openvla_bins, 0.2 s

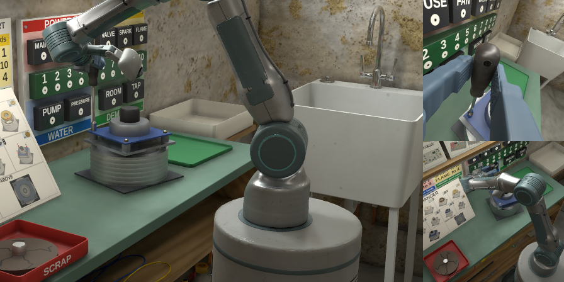R -300 -207 1848, 17 8 98, 98 8 -18, 31. Base. Camera 632, 4 -96 -27

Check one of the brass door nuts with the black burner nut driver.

127 128 127 128 143 132 0 128 128 128
